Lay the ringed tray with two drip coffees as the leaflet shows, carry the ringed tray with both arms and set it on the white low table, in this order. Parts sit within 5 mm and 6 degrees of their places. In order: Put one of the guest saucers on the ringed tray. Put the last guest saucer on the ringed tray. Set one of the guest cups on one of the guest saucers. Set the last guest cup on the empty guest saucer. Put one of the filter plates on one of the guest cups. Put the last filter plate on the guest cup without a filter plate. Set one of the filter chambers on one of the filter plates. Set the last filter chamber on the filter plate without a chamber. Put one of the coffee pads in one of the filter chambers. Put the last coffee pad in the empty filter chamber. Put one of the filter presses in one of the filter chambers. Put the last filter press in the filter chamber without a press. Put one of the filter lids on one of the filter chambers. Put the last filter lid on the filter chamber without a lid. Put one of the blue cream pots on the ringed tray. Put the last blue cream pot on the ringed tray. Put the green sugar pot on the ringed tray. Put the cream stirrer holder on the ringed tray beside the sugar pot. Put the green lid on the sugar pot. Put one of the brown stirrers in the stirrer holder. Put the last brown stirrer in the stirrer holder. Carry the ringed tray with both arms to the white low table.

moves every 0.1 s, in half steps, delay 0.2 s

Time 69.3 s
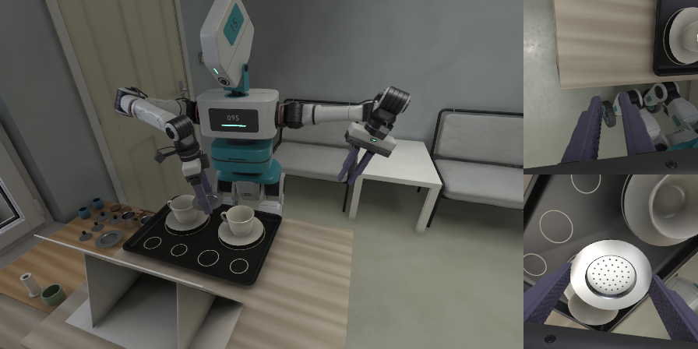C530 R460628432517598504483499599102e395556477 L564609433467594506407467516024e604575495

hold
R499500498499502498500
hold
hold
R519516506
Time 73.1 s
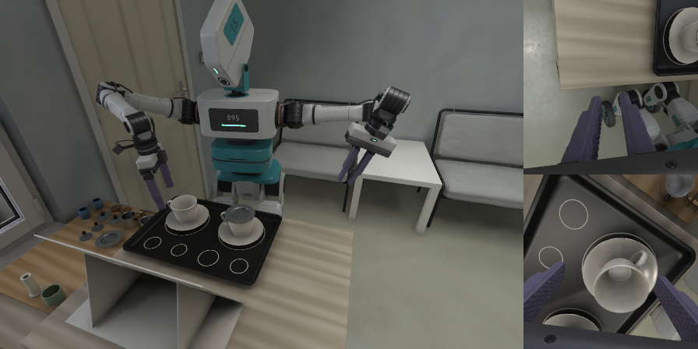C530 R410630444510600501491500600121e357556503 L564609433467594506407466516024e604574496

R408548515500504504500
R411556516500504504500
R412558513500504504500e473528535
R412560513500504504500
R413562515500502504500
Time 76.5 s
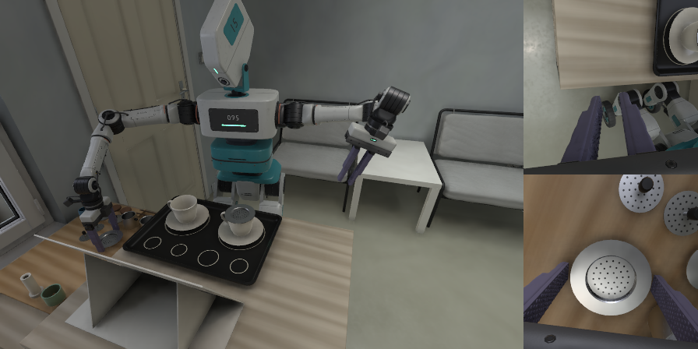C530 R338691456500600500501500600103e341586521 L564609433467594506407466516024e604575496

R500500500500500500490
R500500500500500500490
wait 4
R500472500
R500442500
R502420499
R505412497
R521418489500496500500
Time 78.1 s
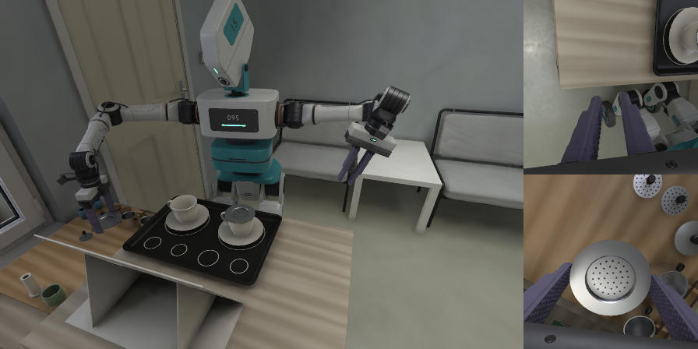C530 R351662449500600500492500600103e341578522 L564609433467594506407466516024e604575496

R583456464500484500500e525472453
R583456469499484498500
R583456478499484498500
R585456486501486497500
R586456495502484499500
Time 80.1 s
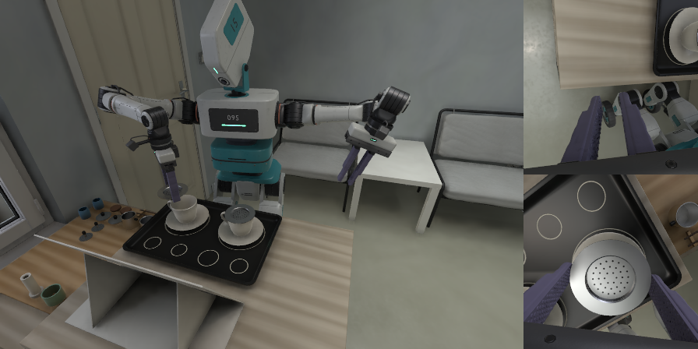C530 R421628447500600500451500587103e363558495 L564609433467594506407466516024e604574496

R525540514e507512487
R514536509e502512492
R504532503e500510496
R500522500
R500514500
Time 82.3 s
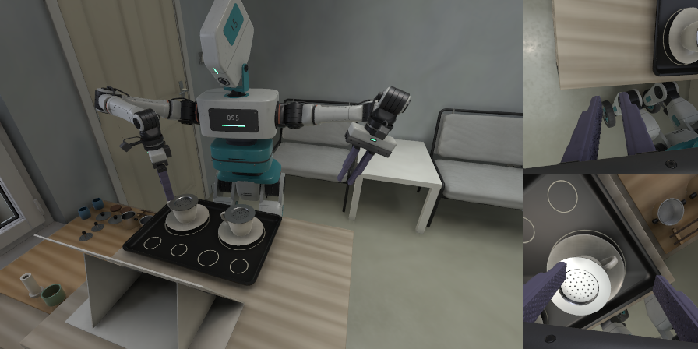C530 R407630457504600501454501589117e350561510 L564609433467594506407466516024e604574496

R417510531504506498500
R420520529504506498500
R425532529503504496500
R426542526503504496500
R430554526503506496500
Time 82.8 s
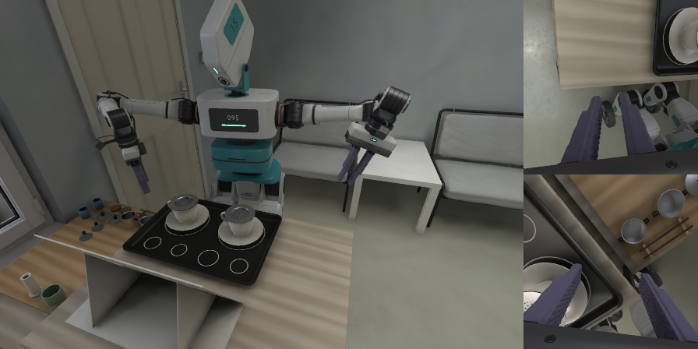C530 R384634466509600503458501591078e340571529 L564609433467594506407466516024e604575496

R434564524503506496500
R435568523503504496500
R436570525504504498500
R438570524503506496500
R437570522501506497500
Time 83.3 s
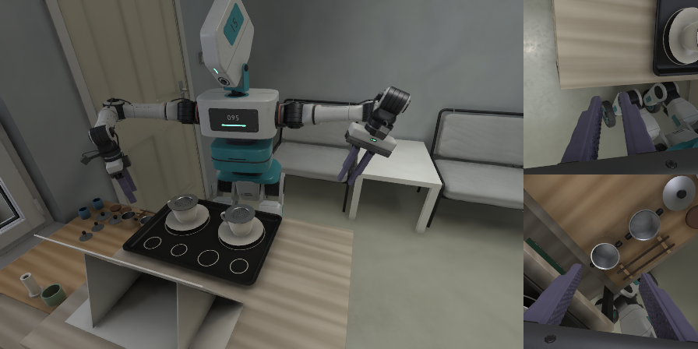C530 R365651473513599505462500593078e337581542 L564609433467594506407466516024e604575496

R435570523501506497500
R440566523501504497500
R463540515
R488512504500502500500
hold
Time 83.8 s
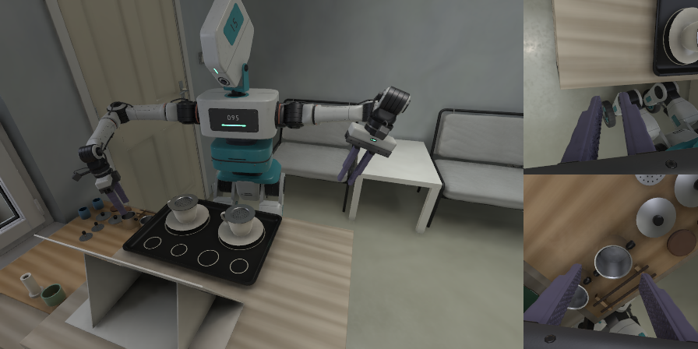C530 R350668479517598506466500594078e337585548 L564609433467594506407466516024e604575496

hold
hold
hold
R507526501500502500500
R513552500499506503500
R510556501
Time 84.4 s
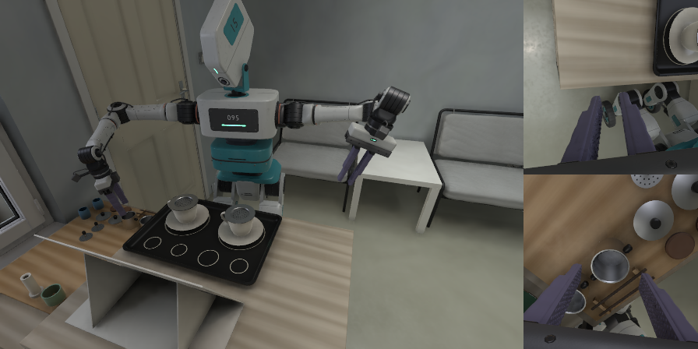C530 R351670479517598506467500594078e337585548 L564609433467594506407466516024e604574496

R503544501
R500534500
R500526500
hold
R500502500
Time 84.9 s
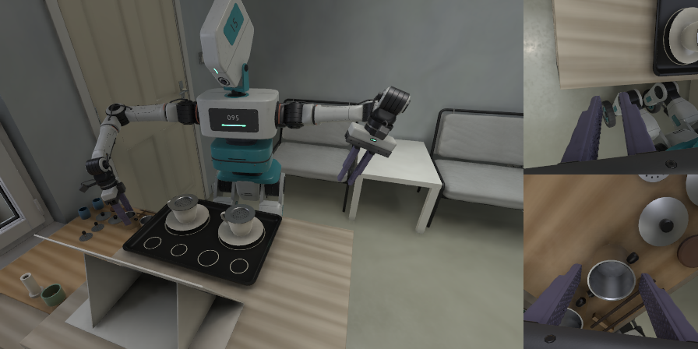C530 R352682479516599505469500595078e337586544 L564609433467594506407466516024e604574496

hold
R500500500
R500500500500500500460
R500500500500500500460
R500500500500500500460
hold
R500500500500500500460
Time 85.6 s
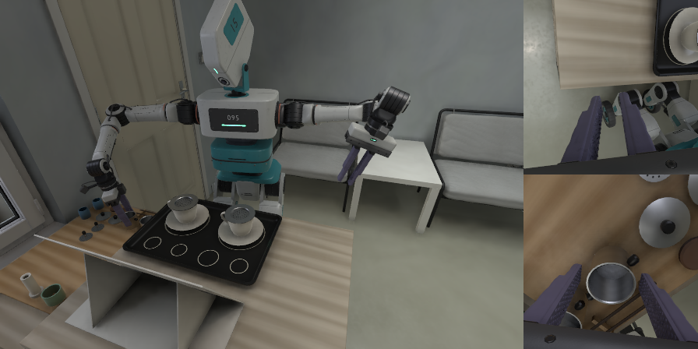C530 R352683479516599505469500595066e337586545 L564609433467594506407466516024e604574496

R500500500500500500490
R500500500500500500490
R500500500500500500490
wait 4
R500472500
R500440500
R500418500
R506410499
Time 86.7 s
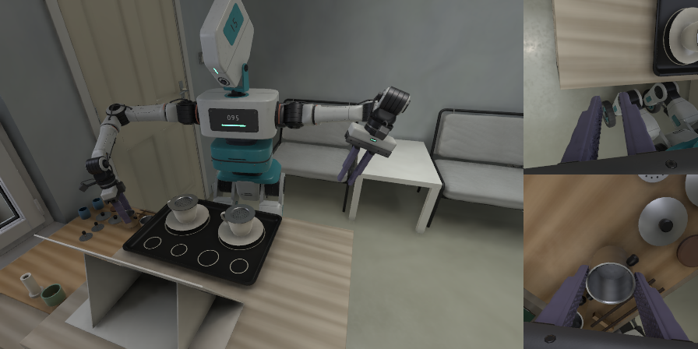C530 R352676479516599505469500595059e337586547 L564609433467594506407466516024e604574496

R525414496
R546424493
R567436489
R582442488
R588446487501500497500e503476464
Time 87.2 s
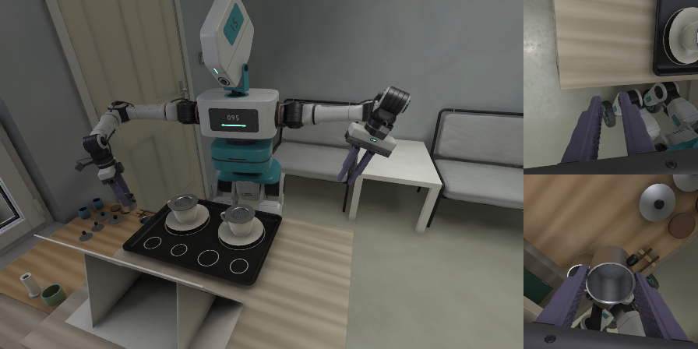C530 R361654477516599505469500595059e337584548 L564609433467594506407466516024e604574496

R588446487
R588444487
R588446487
R585446486
R585446486e520458439
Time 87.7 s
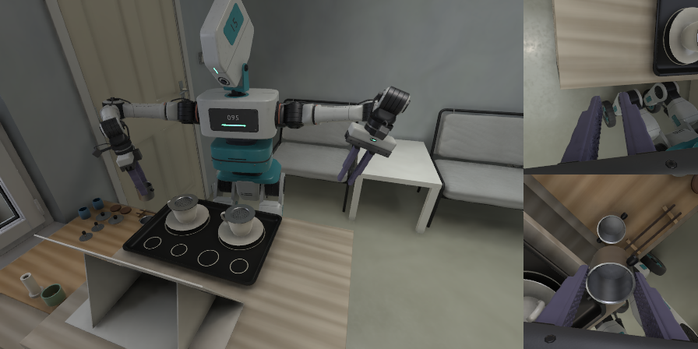C530 R386639474516599505469500595059e338577536 L564609433467594506407467516024e604574496

R587448485e524452439
R588450482
R588454478
R588462473
R587470467
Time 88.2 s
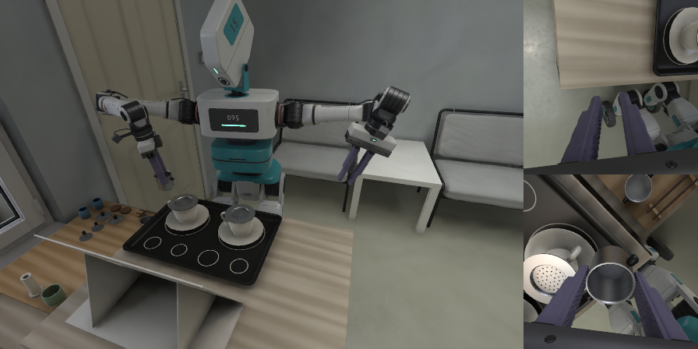C530 R410625469516599505469500595059e345565518 L564609433467594506407467516024e604575495

R586476461e556464431
R585482455e563466432
R586488449e568476432
R586496445499500498500e571484434
R585498443
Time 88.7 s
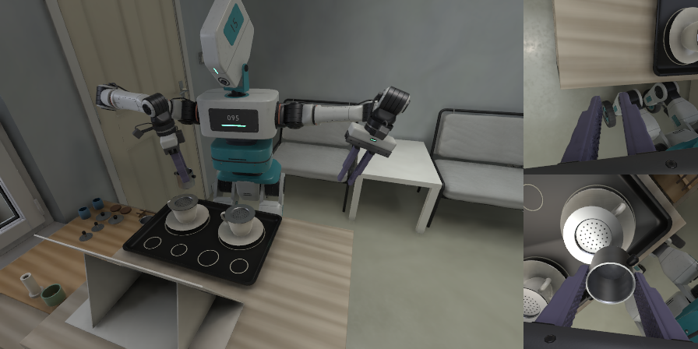C530 R434618458516599506469499595059e362555498 L564609433467594506407467516024e604575495

R584500441
R586500440
R586500440
R583500439
R583500439e596508464
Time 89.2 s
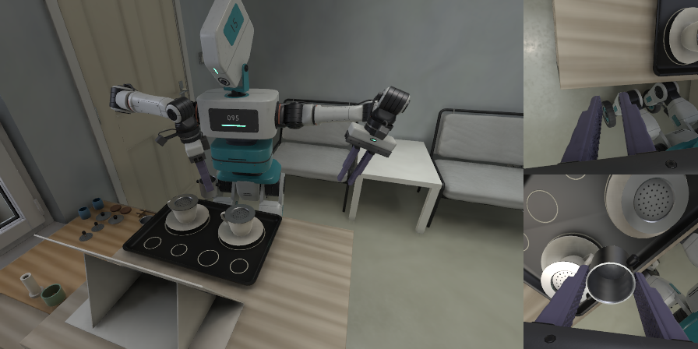C530 R458618442516598507469499595059e386555481 L564609433467594506407467516024e604575495

R579500444e595506474
R547500465
R513500486
hold
hold
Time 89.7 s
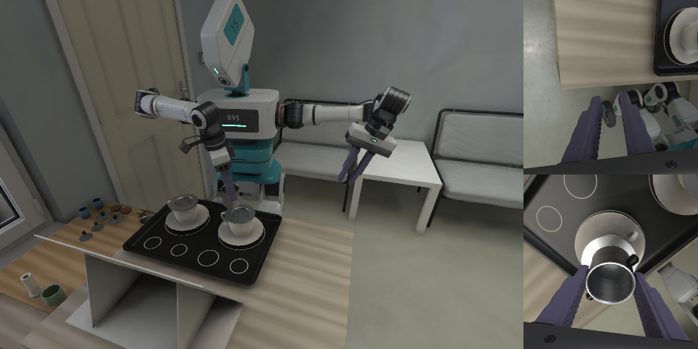C530 R474618431517598506469500595059e405556475 L564609433467594506407466516024e604575495

hold
hold
R514518504
R527538508
R530544509500498500500
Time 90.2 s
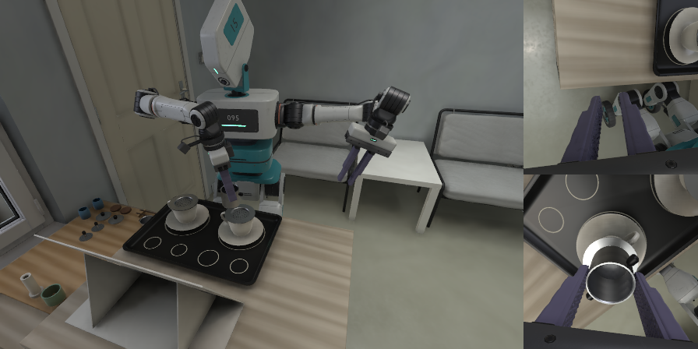C530 R475620431517598505469500595059e405557475 L564609433467594506407466516024e604575495

R523540506
R514534504500500500500
R504530503
R500520500
R499512498
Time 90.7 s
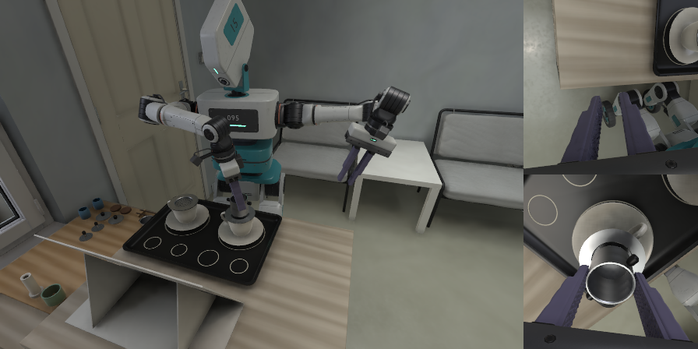C530 R480630432517598506469500595059e408562473 L564609433467594506407466516024e604575496

R500506500
R500502500
hold
hold
R500500500500500500514
R500500500500500500511
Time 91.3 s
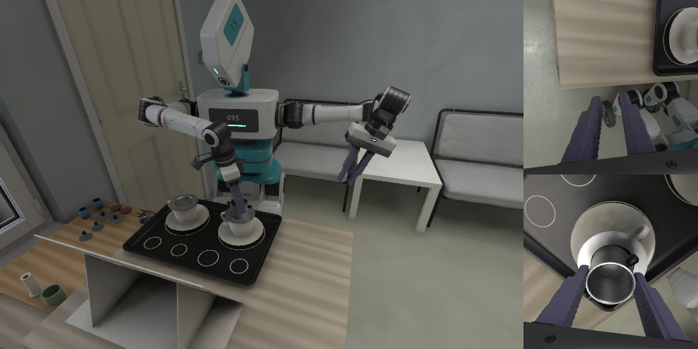C530 R480632432517598506469500595059e408562473 L564609433467594506407466516024e604575496

hold
hold
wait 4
R500466500
R498432501
R491420505500502500500
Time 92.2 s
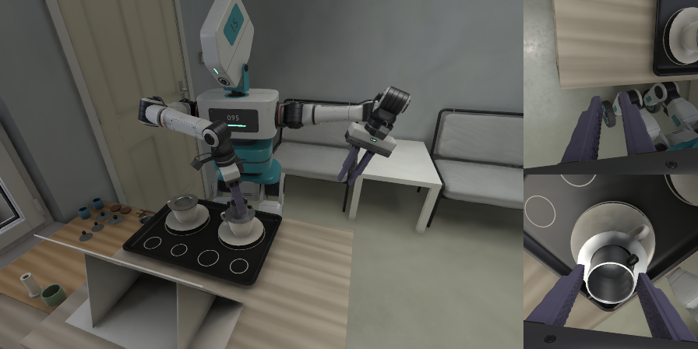C530 R480631432516598506469500595070e408561473 L564609433467594506407466516024e604575496

R475428509501504502500
R444456519499510503500
R415486532499516503508e413470529
R399498536500520504500
R400500538500520504500
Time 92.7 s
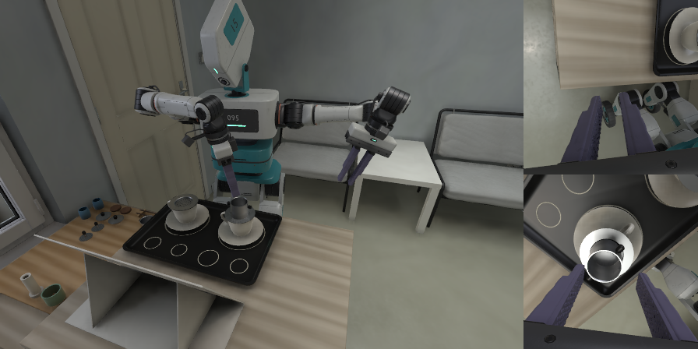C530 R471615435516599504474500597070e397552478 L564609433467594506407466516024e604574496

R402502537500520504500
R399504536502520504500
R401510535503520505500
R405518535501518506500e431502553
R409526533501518506500e436506555
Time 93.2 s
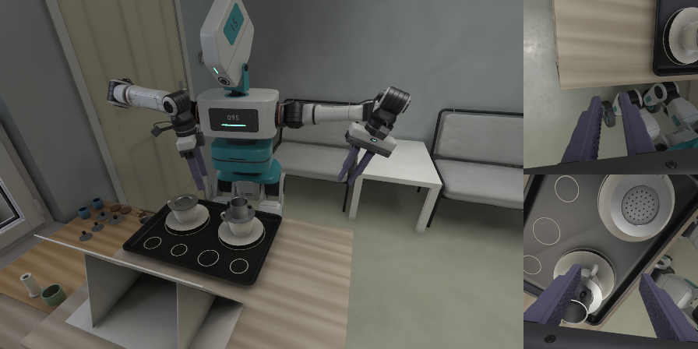C530 R443615446513599500493501600078e372551491 L564609433467594506407466516024e604574496

R413534533503520505500e439518551
R417546531503520505500e444526548
R420554529503520505500e449528548
R422562528500520504500
R427568528500518504500
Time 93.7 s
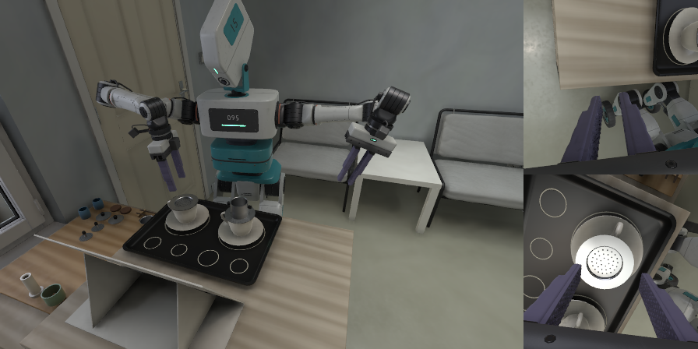C530 R419625455509600499512500599078e355556506 L564609433467594506407466516024e604575495

R428572527503518505500
R428572527503520505500
R427574528503520505500
R427574528500520504500e474534548
R428572527500520504500
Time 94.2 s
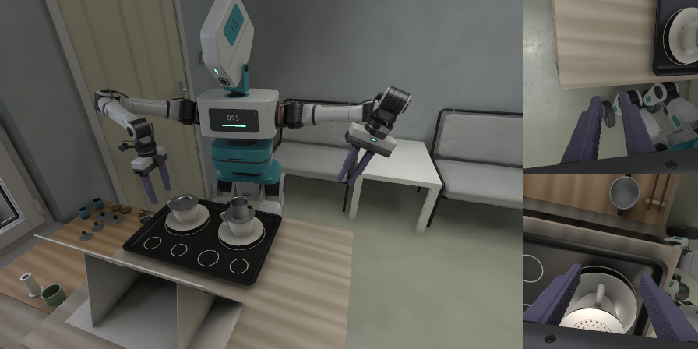C530 R398644462505600499531500595078e344568519 L564609432467594506407466516024e604575495

R427570525502520504500
R428572527503518505500e483548543
R432568525501518506500
R457540517
R487512505
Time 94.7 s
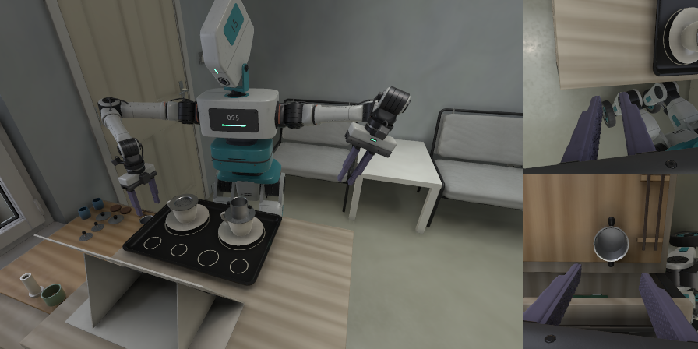C530 R378665470501600500547499588078e338579532 L564609433467594506407466516024e604575496

R500500500500500500500
hold
R500504500
R501528497
R501554497501502502500
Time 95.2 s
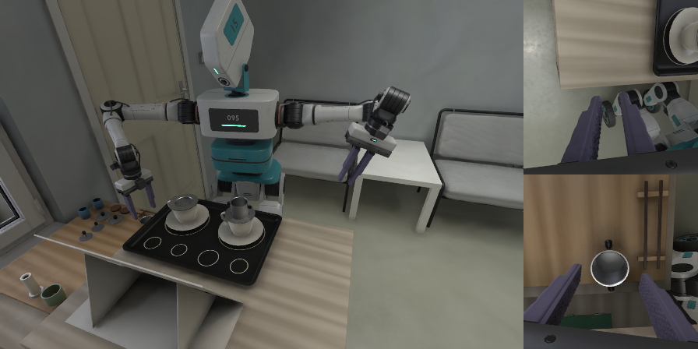C530 R375668471500600500550500586078e338580534 L564609433467594506407466516024e604575495

R500556500e503520480
R500546500
R500534500
R500524500
R500512500
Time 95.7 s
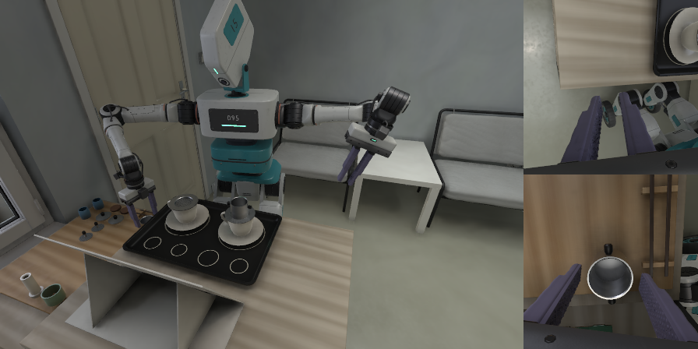C530 R375680471500600501551500586078e339584529 L564609433467594506407466516024e604575495

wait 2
R500500500500500500460
R500500500500500500460
R500500500500500500460
hold
R500500500500500500460
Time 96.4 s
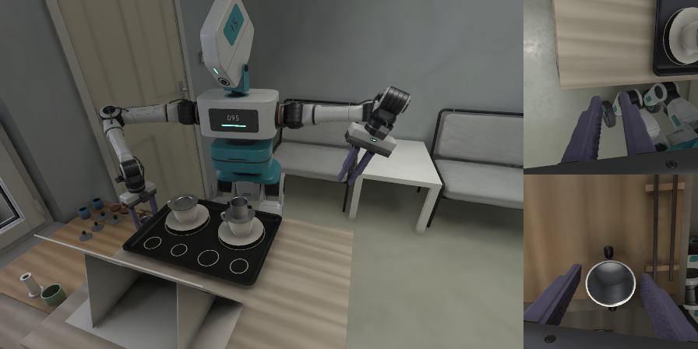C530 R375683471500600500551500586078e339584529 L564609433467594506407466516024e604575495

R500500500500500500490
R500500500500500500490
R500500500500500500490
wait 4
R500472500
R500442500
R500420500
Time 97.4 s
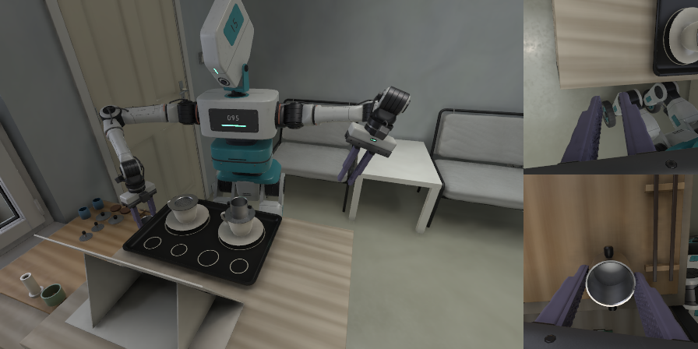C530 R375680471500600500551500586059e338584530 L564609432467594506407466516024e604575495

R504410498
R513406495
R525406491
R535410486e507464476
R545412483
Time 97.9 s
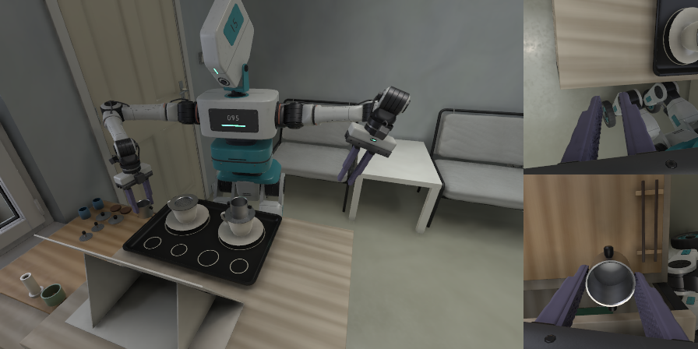C530 R378656470500600500551500586059e338579533 L564609433467594506407466516024e604575495

R549414481
R549414481
R549414481
R552418479499498498500
R557430476e531452456
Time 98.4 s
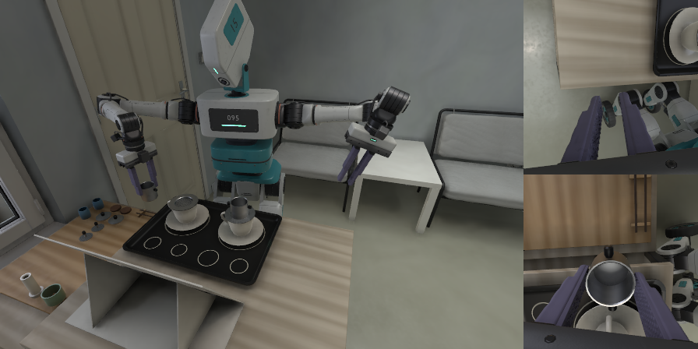C530 R391631465500600500551500586059e343568522 L564609433467594506407466516024e604575495

R565444474
R575462471
R584480466
R589492463
R586498465e559476441
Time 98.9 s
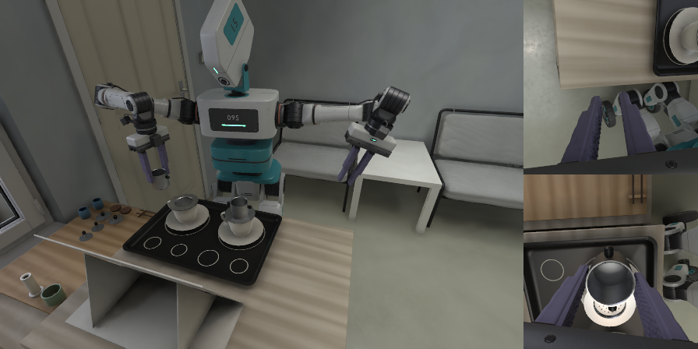C530 R410618457500600500550500586059e354557507 L564609433467594506407467516024e604574496

R554500478
R517500493
R500500500
hold
R502504499
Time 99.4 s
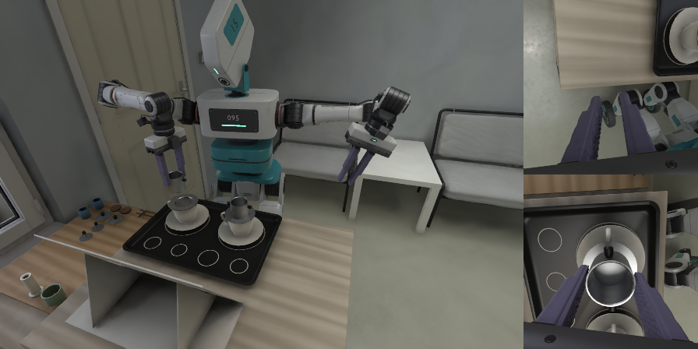C530 R422618452500600500550500586059e363553498 L564609433467594506407466516024e604575495

R509522495
R516542491
R517546489500502500500
R513542491
R507536496
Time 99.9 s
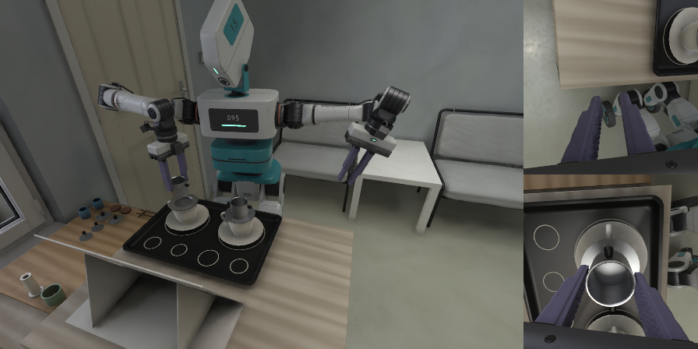C530 R425625451500600500551500586059e364556495 L564609432467594506407466516024e604575495

R503530501
R500520500
R500512500
hold
hold
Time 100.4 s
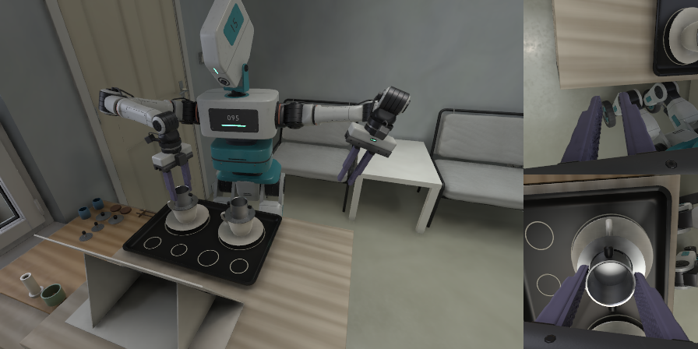C530 R426632450500600500551500586059e364559493 L564609433467594506407466516024e604575495

hold
R500500500500500500515
R499500498500500500511
hold
hold
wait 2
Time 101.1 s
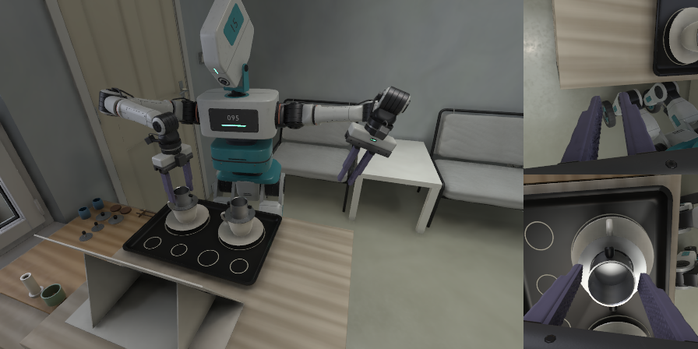C530 R426632450500600500551500586073e364559493 L564609433467594506407466516024e604575495

hold
hold
R501466502
R498432501e505468513
R491426505500502500500
R480442513
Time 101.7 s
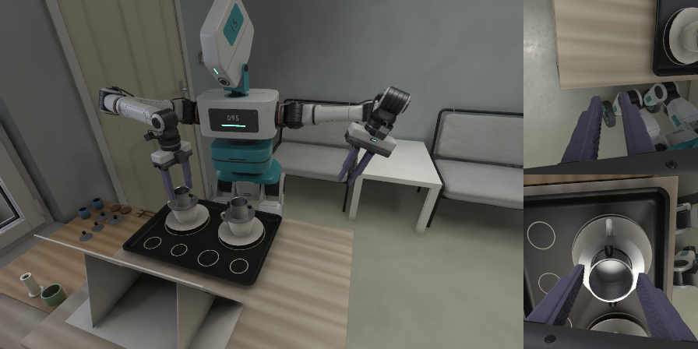C530 R426625450500600500551500586070e365556495 L564609433467594506407466516024e604575495

R453488527500508500500
R429532541500512500496
R418552546502512499500
R418554546503512501500e439534569
R421552547501514502500
